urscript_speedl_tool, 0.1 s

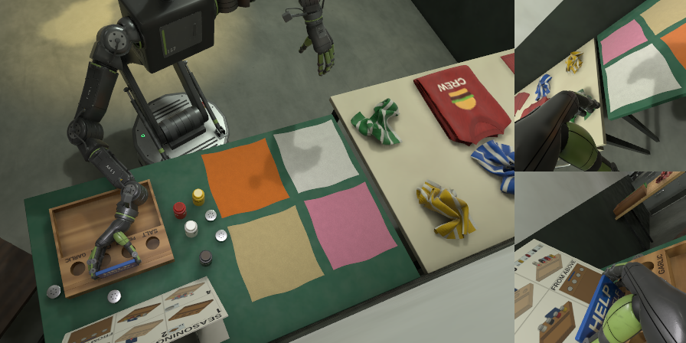R -277 1130 229, 37 22 -91, -93 -2 -38, 96, tips 16 -13 122, 20 110 122, 4 108 124, -13 107 122, -28 103 103. L 308 1010 945, 0 100 0, -60 0 80, 96, tips 15 12 123, 21 -106 124, 4 -106 125, -13 -107 122, -28 -104 102. Base. Camera 1216, 10 89 44, 99 -11 0

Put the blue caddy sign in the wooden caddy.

speedl(in_tool([-0.008, -0.004, 0.000, 0.00, 0.00, 0.00]), a=5) # right
rq_move(11) # right
set_thumb([-0.012, 0.002, -0.001]) # right
set_index([0.000, 0.000, 0.000]) # right
set_middle([0.000, 0.000, 0.000]) # right
set_ring([0.000, 0.000, 0.000]) # right
set_little([0.000, 0.000, 0.000]) # right
speedl(in_tool([0.000, 0.000, 0.000, 0.00, 0.00, 0.00]), a=5) # left
rq_move(0) # left
set_thumb([0.000, 0.000, 0.000]) # left
set_index([0.000, 0.000, 0.000]) # left
set_middle([0.000, 0.000, 0.000]) # left
set_ring([0.000, 0.000, 0.000]) # left
set_little([0.000, 0.000, 0.000]) # left
set_base([0.000, 0.000, 0.00])
